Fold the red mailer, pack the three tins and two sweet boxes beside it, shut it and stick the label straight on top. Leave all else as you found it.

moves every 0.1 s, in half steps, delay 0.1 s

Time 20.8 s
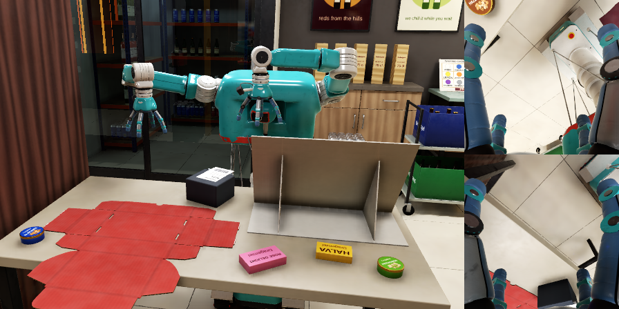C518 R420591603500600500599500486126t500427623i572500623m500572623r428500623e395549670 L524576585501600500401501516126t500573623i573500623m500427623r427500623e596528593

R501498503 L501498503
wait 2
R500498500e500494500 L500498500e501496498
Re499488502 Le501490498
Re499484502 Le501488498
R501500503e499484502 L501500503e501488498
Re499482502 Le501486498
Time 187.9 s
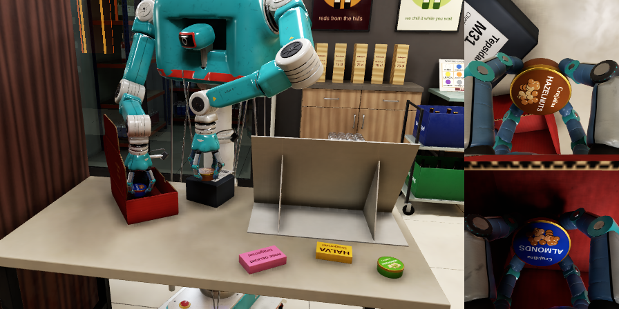C518 R425626541492600504469501405052t500468623i532500623m500533623r467500623e406558607 L482603519500600500586500449051t500532623i533500623m500467623r469500623e542519491

Rt500499500i501500500m500501500r499500500 Lm502518494
R501500503t500498500i502500500m500502500r498500500 Lm502518494
Rt500497500i503500500m500503500r497500500 L497498501m502518494
Rt500496500i504500500m500504500r496500500 L477498507502496501500m502518494
R502492501t500496500i505500500m500504500r496500500 L452498513502494501500m502518494
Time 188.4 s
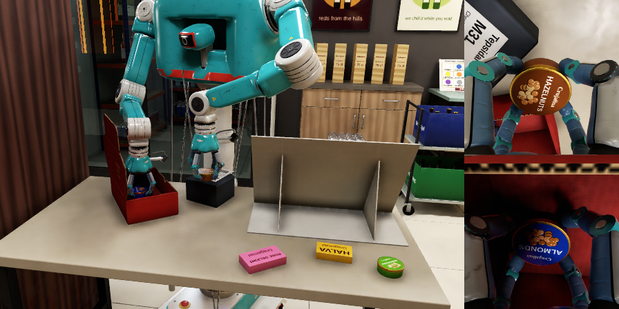C518 R425626541492600504469501405059t500464623i535500623m500536623r463500623e406559607 L480603520499600500586501450051t500532623i533500623m500467623r469500623e540520491

R500468500 L430498518501492503500m502518494
R500440500r499500500 L412498521500488504500m502518494
R500410500 L398496524500486504500m502518494
R499396509497500501500e474492505 L390496526501486503500m502518494e404512537
R503418544484498499500e466508554 L389498527501486503500m502518494
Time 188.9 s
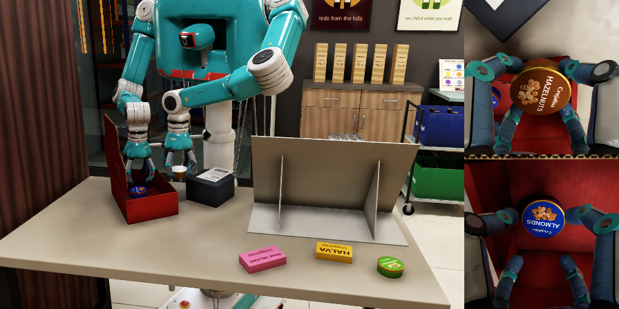C518 R425608542492600502469500405064t500461623i539500623m500539623r461500623e402558608 L455603525497600501591503460051t500532623i533500623m500467623r469500623e519525498

R506448581471498498500e465522610 L393498525500486504500m502518494
R510474598464498497500 L411498522500488504500m502518494
R510486591466498498500 L432500519500492504500m502518494
R511492570473498498500 L455504512500494504500m502518494
R508494545482498498500 L474506505501496503500m502518494
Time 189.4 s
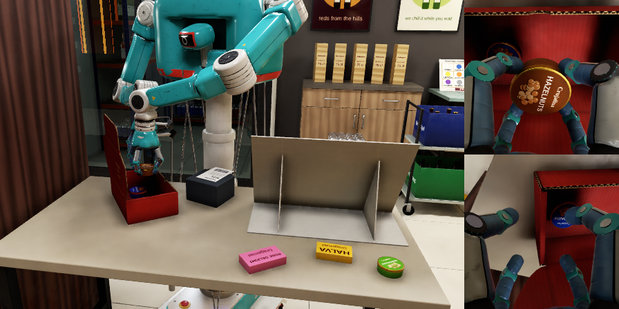C518 R427601563495596474471474408064t500461623i539500623m500539623r461500623e395561639 L432604531494600501595506469051t500532623i533500623m500467623r469500623e501527510

R503498521491498499500 L487502502m502518494
Lm502518494
R501498503 Lm502518494
Lm502518494r516500494
L502498501m502518494
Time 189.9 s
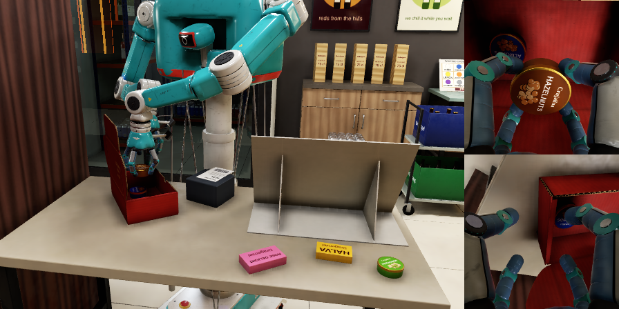C518 R427600565496595470471470409064t500461623i539500623m500539623r461500623e394561644 L431604531494600501595506469051t500532623i533500623m500467623r469500623e500527511

Lm502518494
L500512500m502518495r516500495
L500536500m502518495
L500556500m502518495
L500570500m502518494
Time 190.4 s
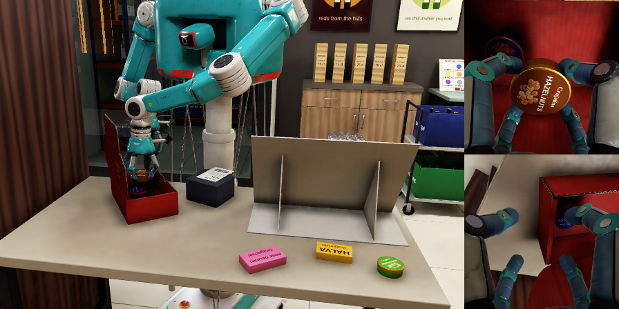C518 R427600565496595470471470409064t500461623i539500623m500539623r461500623e394561644 L430612531494600501595506469051t500532623i533500623m500467623r469500623e499531515

L500568500m502518494
L502556501m502518494
L502540501m502518494
L502528501m503518494
L502518501t500494499i491500498m501509498r508500498
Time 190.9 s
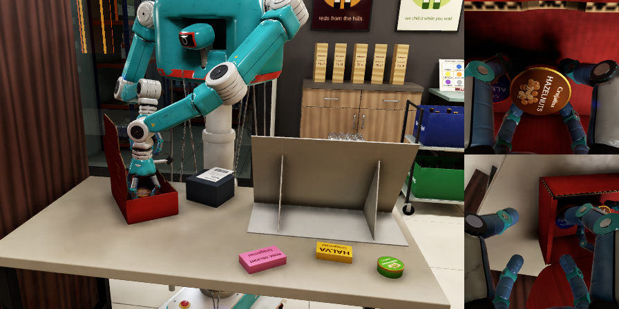C518 R427600565496595470471470409064t500461623i539500623m500539623r461500623e394561644 L430627531494600501595506469051t500532623i533500623m500467623r469500623e497537524

L500508500t500499500i499500500m500501500r501500500
Lt500501500i501500500m500499500r499500500
Lt500503500i503500500m500497500r498500500
Lt500504500i504500500m500497500r497500500
Lt500506500i505500500m500495500r494500500
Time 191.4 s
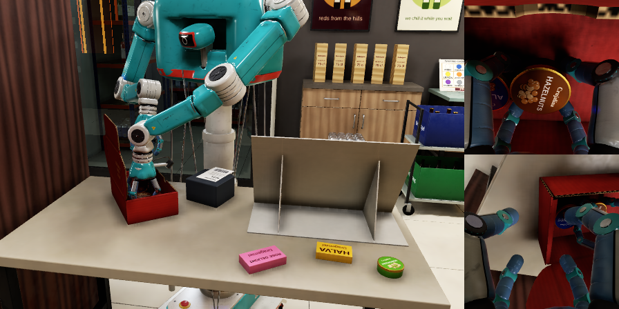C518 R427600565496595470471470409064t500461623i539500623m500539623r461500623e394561644 L430628531494600501595506469057t500535623i536500623m500464624r466500623e496537525

L502484501i503500500
L502462501
L500434500e511470452
L500412500
L513408501t500505500i505500500m500495500r495500500
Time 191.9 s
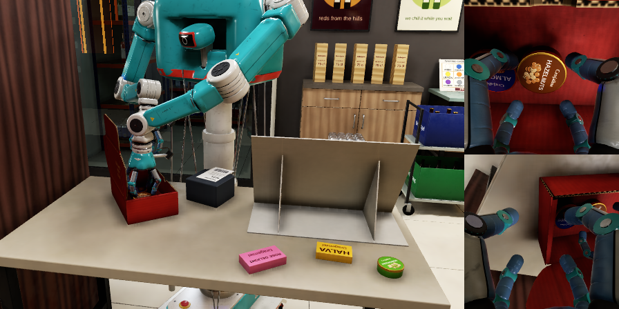C518 R427600565496595470471470409064t500461623i539500623m500539623r461500623e394560644 L430615531493600501595507469066t500540623i539500623m500461623r461500623e499532516

L537418504499500497500
R502498501 L570440506
L600468506500500496500t500501500
L620488508501500494500
L620492508500500493500r499500500e585494458
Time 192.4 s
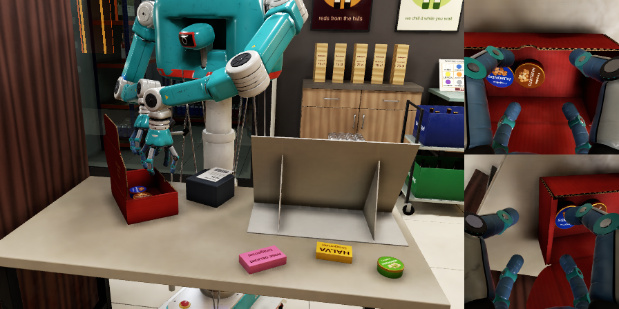C518 R427601565496595470471470409064t500461623i539500623m500539623r461500623e394560644 L451602532496600500595504470075t500544623i544500623m500456623r457500623e516527501

L608492508e575490467
L590492507500500496500
L570496506500500496500
L549498505
L528496504
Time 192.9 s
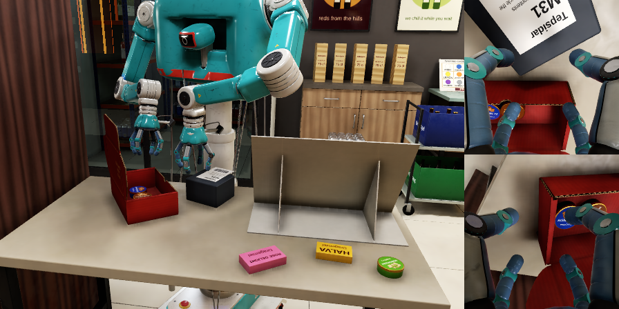C518 R427601565496595470471470409064t500461623i539500623m500539623r461500623e394561644 L474601533499600500595501470075t500544623i544500623m500456623r456500623e532525495

hold
L502498501
hold
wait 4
L497498501
hold
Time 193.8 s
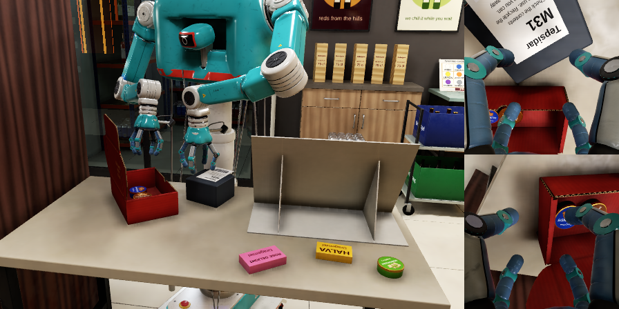C518 R427601565496595470471470409064t500461623i539500623m500539623r461500623e394561644 L475601533500600500595500470075t500544623i544500623m500456623r456500623e533525495

hold
L502496501
hold
B499500495
B499500487
B498500475
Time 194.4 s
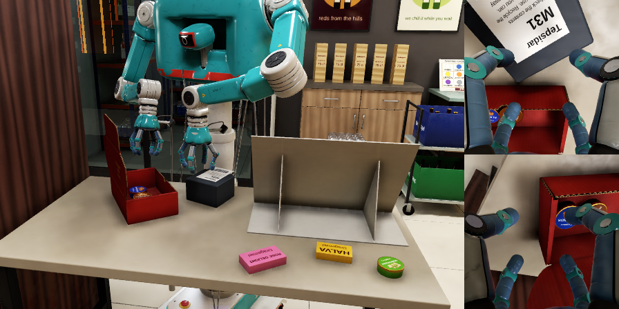C518 R427601566496595470470470409064t500461623i539500623m500539623r461500623e395561645 L474601533500600500595500468075t500544623i544500623m500456623r456500623e532525494

L501498503 B496499465
R501498503 B495498457
L499498502 B495497448
B495497440
R499498502 B494496433
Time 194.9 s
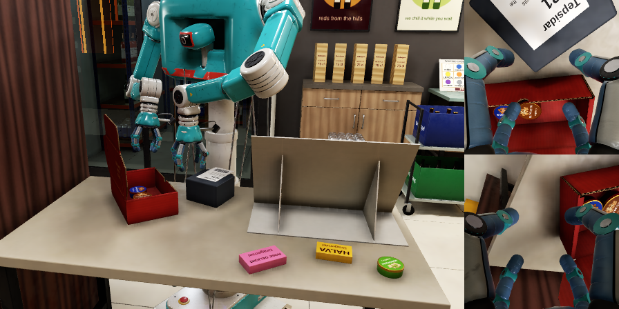C518 R424601578491595471456470415064t500461623i539500623m500539623r461500623e405561661 L465601538500600500589500454075t500544623i544500623m500456623r456500623e516525490

B493494427
B492492421
B492490413
L499498502 B493489406
L497498501 B493487406
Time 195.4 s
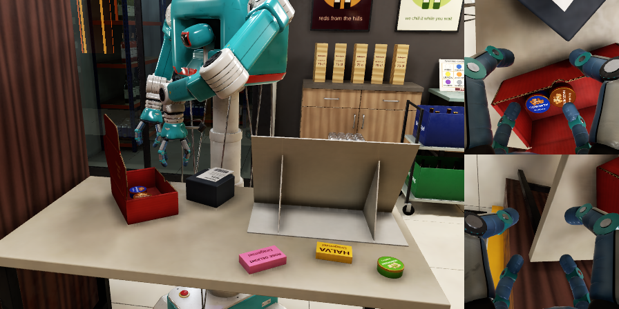C518 R423601595484595474438470427064t500461623i539500623m500539623r461500623e420561678 L454601546500600500576500435075t500544623i544500623m500456623r456500623e496525488

B493485408
B493483410
B493481414
B493479418
B493477424
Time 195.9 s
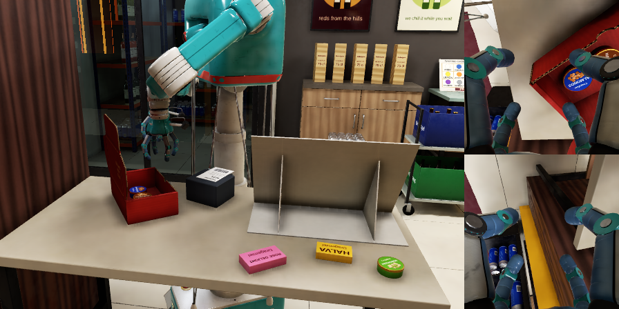C518 R426601617477595480418470450064t500461623i539500623m500539623r461500623e453561698 L440601561500600500551500414075t500544623i544500623m500456623r456500623e459525494

R500498500 B493475431
B494473440
B494472449
L500498500 B494470461
B495469470
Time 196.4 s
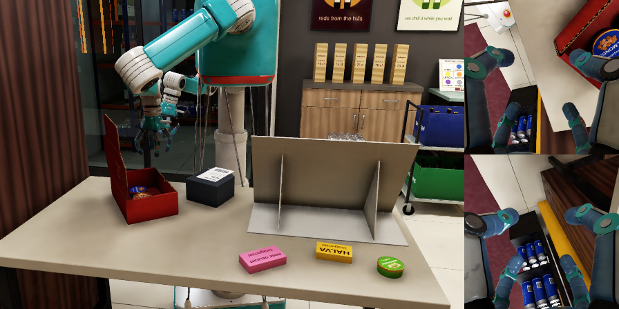C518 R430601629474595485410470467064t500461623i539500623m500539623r461500623e472561703 L433601572500600500534500406075t500544623i544500623m500456623r456500623e439525502

B496468481
L500498500
B494467509
B490466524
R504496498 B487468529
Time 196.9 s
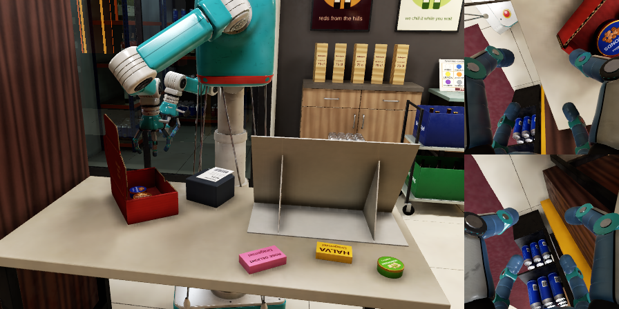C518 R430601627474595484412470464064t500461623i539500623m500539623r461500623e470560703 L435601570500600500537500407075t500544623i544500623m500456623r456500623e443525501

B484470528
L498498499 B481472537
B480473546
B480476548
B479478548
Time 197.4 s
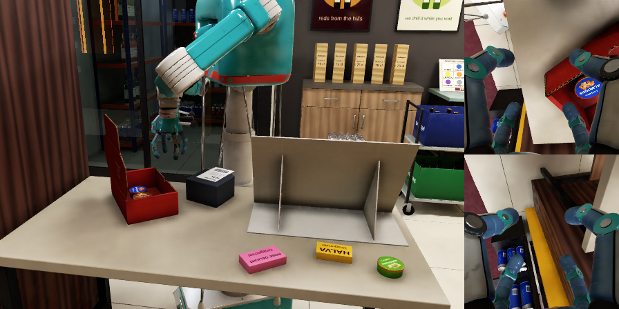C518 R436600615478595479422470446064t500461623i539500623m500539623r461500623e458561698 L454601561500600500556500417075t500544623i544500623m500456623r456500623e476525495

B480480548
L503498499 B483482542
B485484533
B488486524
B492487511
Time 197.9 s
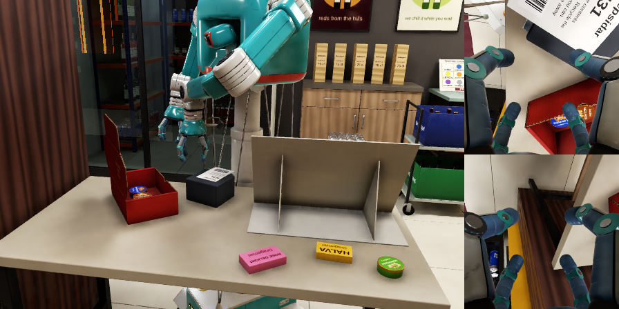C518 R443601606483595475434470432064t500461623i539500623m500539623r461500623e449561691 L471601556500600500571501430075t500544623i544500623m500456623r456500623e506525495

R500498500 L497498501 B495487505
hold
hold
hold
hold
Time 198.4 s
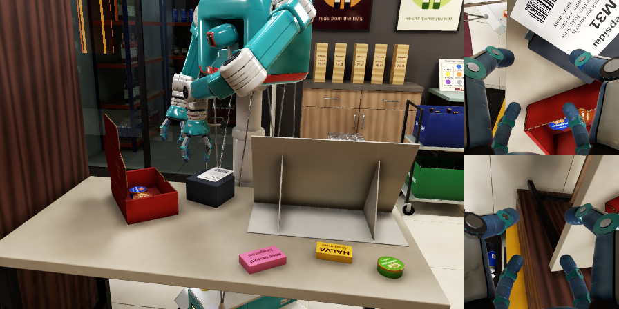C518 R444601606483595475434470431064t500461623i539500623m500539623r461500623e449561691 L472601556500600500572500431075t500544623i544500623m500456623r456500623e508525496

L507496474500494500500t500507500i507500500m500493500r493500500 B500500500
L512494444500490500500t500515500i515500500m500485500r485500500
L517494416500484500500t500515500i516500500m500485500r484500500
L521494398500480500500r489500500
L523492383500478500500
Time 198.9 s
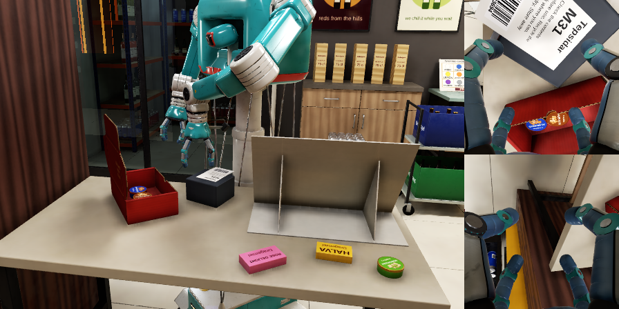C518 R443601606483595475434470431064t500461623i539500623m500539623r461500623e449561691 L475600539500600500579500439104t500559623i559500623m500442624r441500623e519520487

L523492375500476500500
L525492369500474500500
L525492372500476500500e566452470
L528492371500476500500e560452476
L533490375499478502500
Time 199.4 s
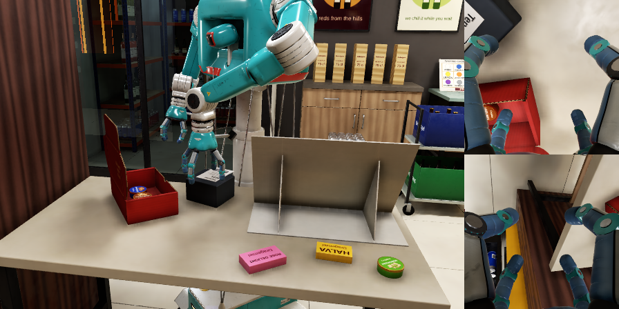C518 R444601606483595475434470431064t500461623i539500623m500539623r461500623e449561691 L482599504500600501591500459107t500560623i561500623m500440624r440500623e538507477

L546490380499484502500
L564488386500490500500
L577488395
L584488399
L585488402
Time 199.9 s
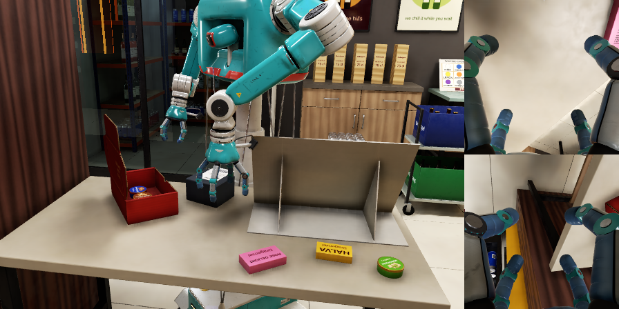C518 R444601606483595475434470431064t500461623i539500623m500539623r461500623e449561691 L500596473500600501594500467107t500560623i561500623m500440624r440500623e556497475

L581488407
L572490418e535476505
L560492434e521480504
L543492449497500501500e517490503
L529494469e511498502
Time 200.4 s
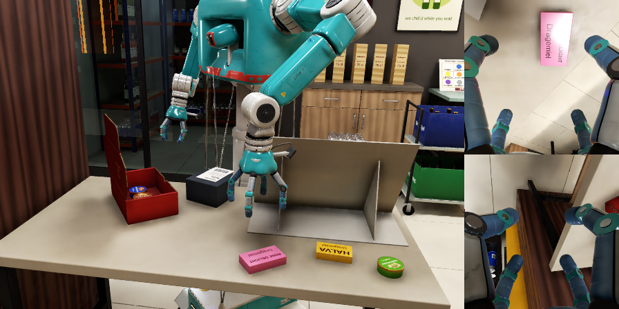C518 R444601606483595475434470431064t500461623i539500623m500539623r461500623e449561691 L517595453500600500594500467107t500560623i561500623m500440624r440500623e564491476

L514496485
hold
hold
hold
hold
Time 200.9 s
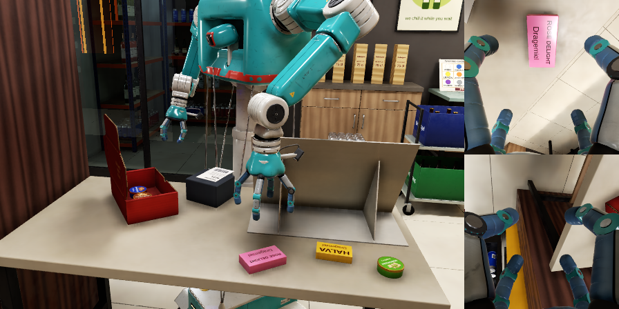C518 R444601606483595475434470431064t500461623i539500623m500539623r461500623e449561691 L520594450500600500594500467107t500560623i561500623m500440624r440500623e566491477

R502508501e514514500 L502506501e506520501
R500522500e529534499 L502522501e514544504
R500536500e533548499 L502540501e516562505
R503548499e533552499 L500548500e513570506
R502548501e529550499 L502546501e510566506
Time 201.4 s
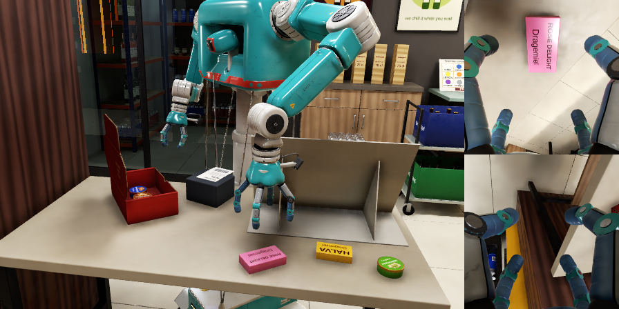C518 R444609606483595475434470431064t500461623i539500623m500539623r461500623e455570691 L520603450500600500594500467107t500560623i561500623m500440624r440500623e569503478

R500540500e524548499 L502542501e510560506
R500538500e523546498 L502540501e508560505
R503534499e524544496 L500534500e508556505
R502526501e523544493 L500524500e511548505
Re520528494 Le511532505
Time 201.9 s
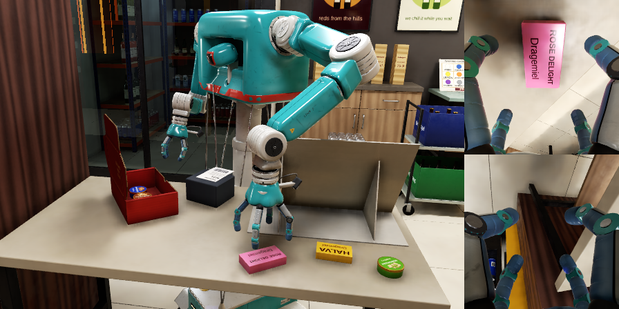C518 R444620606483595475434470431064t500461623i539500623m500539623r461500623e462582690 L520613450500600500594500467107t500560623i561500623m500440624r440500623e572518479

hold
hold
hold
hold
hold
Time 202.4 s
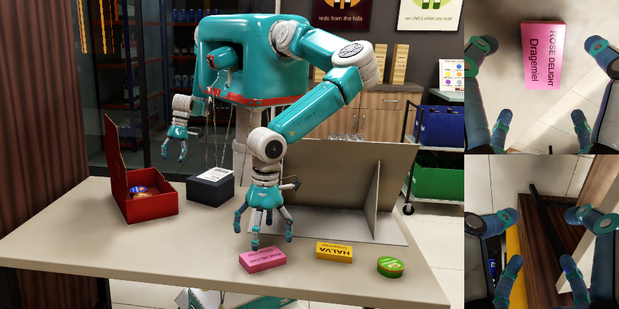C518 R444620606483595475434470431064t500461623i539500623m500539623r461500623e463583690 L520613450500600500594500467107t500560623i561500623m500440624r440500623e573520480

Le492490495
Le486478492
Le480474490
Le482476491
Le484478492
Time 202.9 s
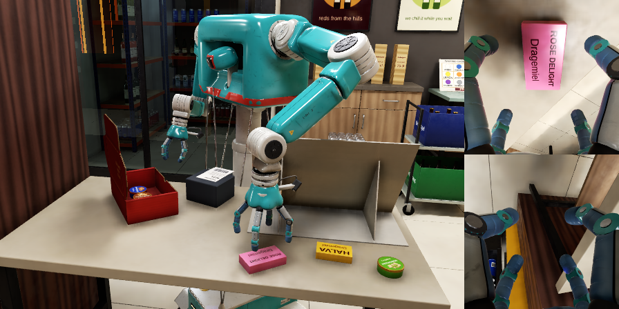C518 R444620606483595475434470431064t500461623i539500623m500539623r461500623e463584690 L520613450500600499594500467107t500560623i561500623m500440624r440500623e570514478

R500498500 L501500503e481480493
Le478476493
Re503496499 Le480480495
L500498500e478482493
Re500506500 Le480482495
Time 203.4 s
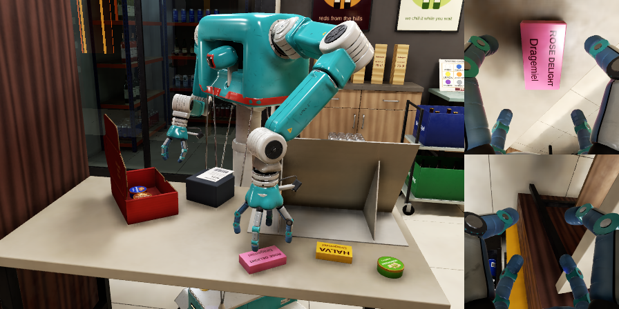C518 R444620606483595475434470431064t500461623i539500623m500539623r461500623e464583690 L520614450500600500594500467107t500560623i561500623m500440624r440500623e564508476

Le480482495
hold
hold
hold
hold
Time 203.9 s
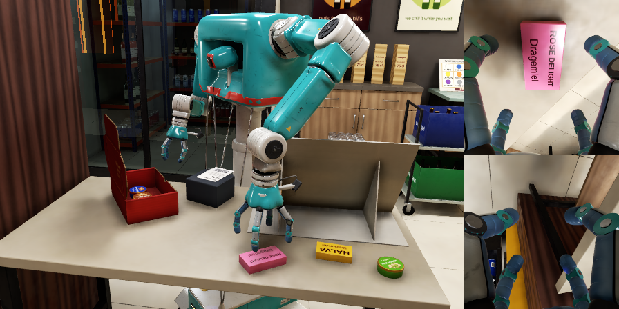C518 R444620606483595475434470431064t500461623i539500623m500539623r461500623e463583690 L520613450500600500594500467107t500560623i561500623m500440624r440500623e562506475

L502520501
L506540501
L507552500
L506552499500502500500e479538499
L503542502e479530499
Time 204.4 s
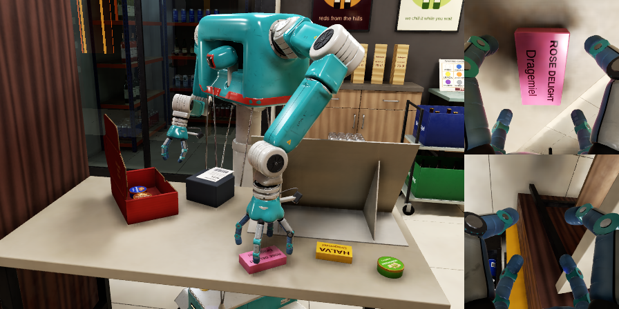C518 R444620606483595475434470431064t500461623i539500623m500539623r461500623e463583690 L521624450500600500594500467107t500560623i561500623m500440624r440500623e559513475

L502526501
L500514500
hold
hold
Lt500495500i496500500m500503500r504500500
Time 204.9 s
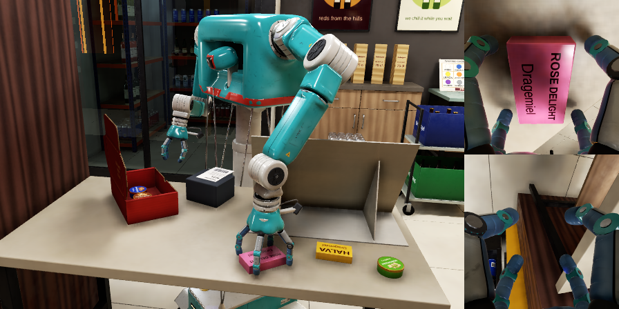C518 R444620606483595475434470431064t500461623i539500623m500539623r461500623e463584690 L521628450500600500594500466107t500560623i561500623m500440624r440500623e557516475

Lt500487500i488500500m500511500r511500500
Lr511500500
Li489500500m500511500r511500500
Lt500497500i489500500m500511500r511500500
Lt500497500i495500500m500505500r505500500
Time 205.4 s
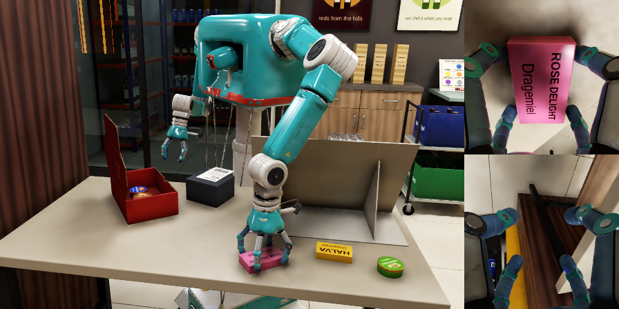C518 R444620606483595475434470431064t500461623i539500623m500539623r461500623e463584690 L521628450500600500594500466082t500548623i547500623m500453624r453500623e557516475

Lt500499500i501500500m500499500r499500500
Lt500502500i494500499m500506499r506500499
Lt500497500i487500498m500514498r514500498
Lt500492499i481500497m500519497r519500497
Li485500498m500516497
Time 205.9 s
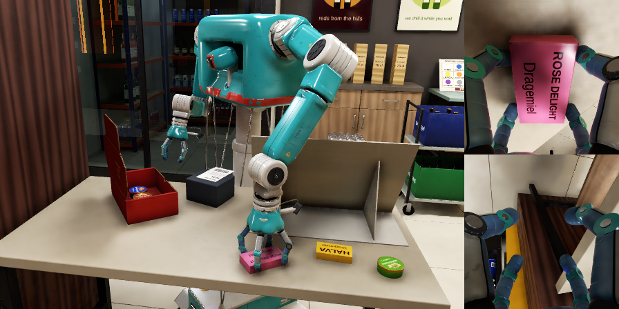C518 R444620606483595475434470431064t500461623i539500623m500539623r461500623e463584690 L521628450500600500594500466079t500548623i543500623m500456623r455500623e557516475

L502500501
Lm500515498
Lr518501498
Li486501498m499515498r518501498
hold
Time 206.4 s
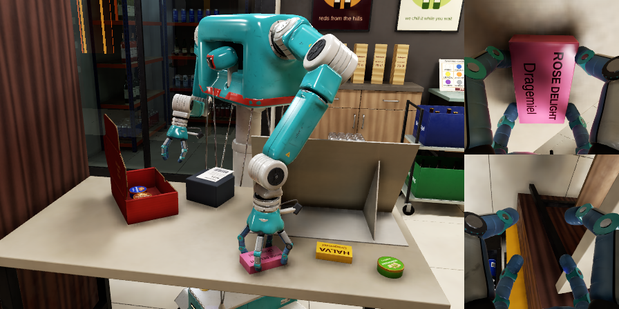C518 R444620606483595475434470431064t500461623i539500623m500539623r461500623e463584690 L521628450500600500594500466078t500547623i543500623m500456623r455500623e557517475

hold
L499472502i486501498m499515498r518501497
L491446506i486501498m499515498r518501497
L469434516i486501498m499515498r518501497
L443434531500498500500i486502498m499515498r518502497
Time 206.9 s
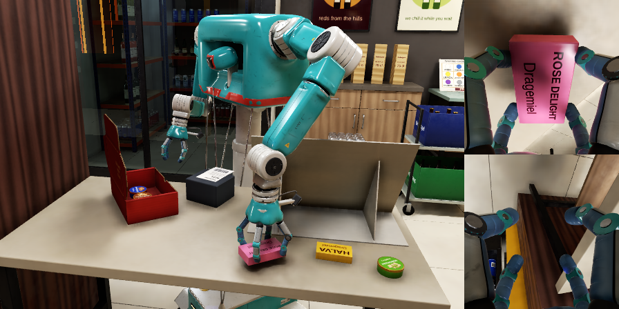C518 R444620606483595475434470431064t500461623i539500623m500539623r461500623e463584690 L518619452500600500594500466078t500547623i543500623m500456623r455500623e559510475

L416440544i486502499m498515498r518502498
L397448556500496500500i486502498m498515498r518502497e452482494
L388454562i486502498m498515498r517502497e438490494
L388458567502498501500i486502498m498516498r517502498e431496497
L397472575500498500500i486502498m498516498r517502498
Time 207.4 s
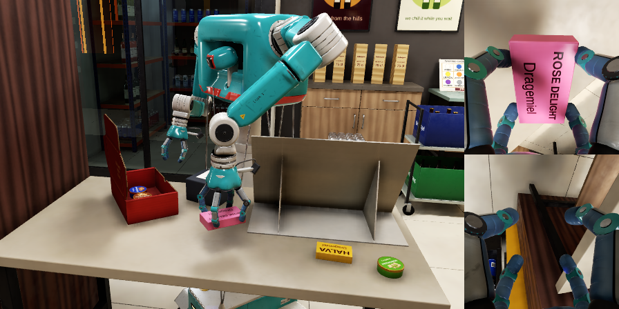C518 R444620606483595475434470431064t500461623i539500623m500539623r461500623e463583690 L491606467500600500595500469078t500547623i543500623m500456623r455500623e546506474

L401484584i486502498m498516498r517502498
L401492591499500502500i486503498m498515498r518503498
L400492596498500503500i486503498m498515498r518503497
L403494595496500502500i486503498m498515498r518503497e408516523
L404494591496500502500i486503498m498515498r518503497e399516534
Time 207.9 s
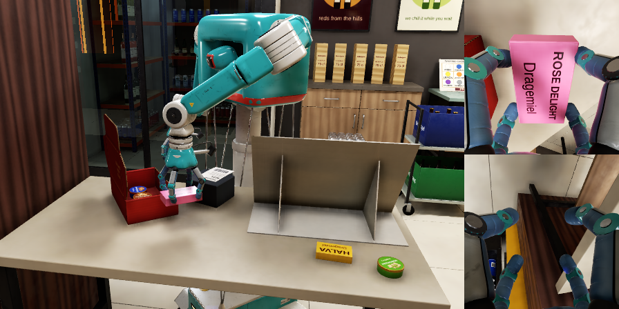C518 R444620606483595475434470431064t500461623i539500623m500539623r461500623e463584690 L463604491499600497595501469078t500547623i543500623m500456623r455500623e523510477

L406494590i487503498m497515498r518503497e401518542
L406494590498500503500i487503498m497515498r518503497e407518548
L424500577i487503498m497515498r518503497e421520547
L437500560498500503500t500492500i487503498m497515498r518503497
L459502540i487503498m497515498r518503497
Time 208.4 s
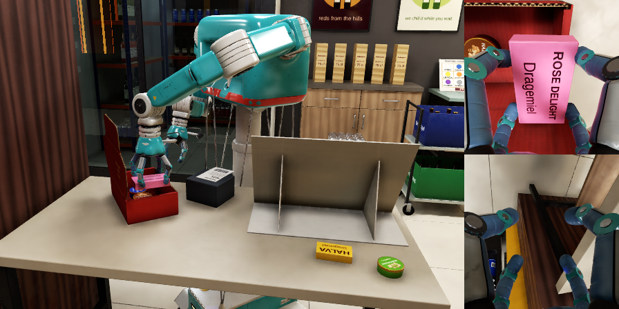C518 R444620606483595475434470431064t500461623i539500623m500539623r461500623e463584690 L440604513497600495595501469078t500547623i543500623m500456623r455500623e500515489

L474502526i487503498m497515498r518503497
L487500513i487503498m497515498r518503497
Li487503498m497515498r518503497
Li487503498m497514498r518503497
Li487504498m497514498r518503497
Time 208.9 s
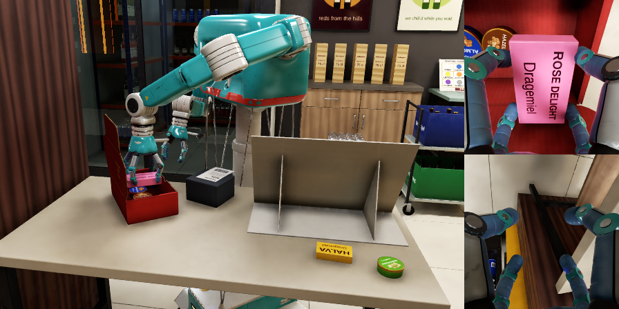C518 R444620606483595475434470431064t500461623i539500623m500539623r461500623e463584690 L436605516497600495595502469078t500547623i543500623m500456623r455500623e496516492

Li487504498m497514498r518504497
L502496501498500499500i487504498m497514498r518504497
L503510499i487504498m497514498r518504497
L503534499i487504498m497514498r518504497
L504556500t500491499i488504498m497514498r518504497
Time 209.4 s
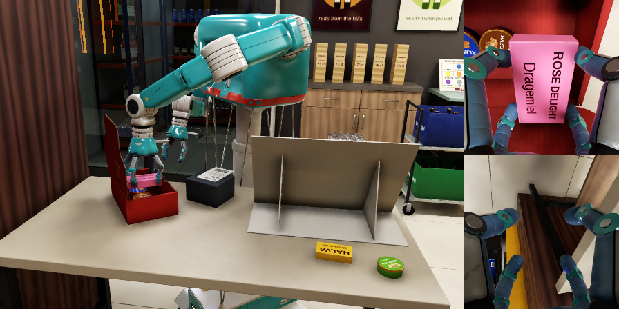C518 R444620606483595475434470431064t500461623i539500623m500539623r461500623e463584690 L437609516497600494595501469078t500547623i543500623m500456623r455500623e496519493

L502568501i488504498m497514498r518504497
L503568499i488504498m497514498r518504497
L502556501i488504498m497514498r518504497
L502542501i488504498m496514498r518504497
L502528501i488504498m496514498r518504497e494516513
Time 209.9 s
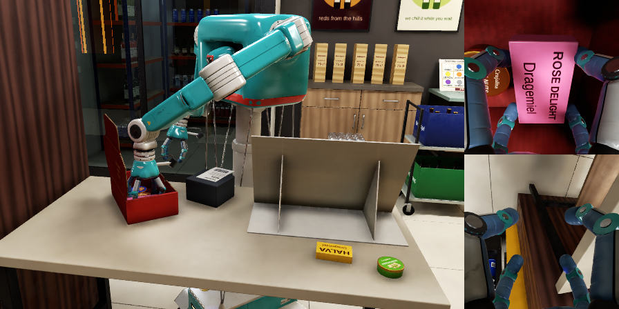C518 R444620606483595475434470431064t500461623i539500623m500539623r461500623e463584690 L437625516497600495595501469078t500547623i543500623m500456623r455500623e495531499

L501518498t500496500i494502499m498507499r509502499
L500506500t500500501i500500501m500501500r501500500
L502504501t500501500i502500500m500499500r499500500
Lt500502500i503500500m500497500r498500500
Lt500503500i504500500m500496500r497500500
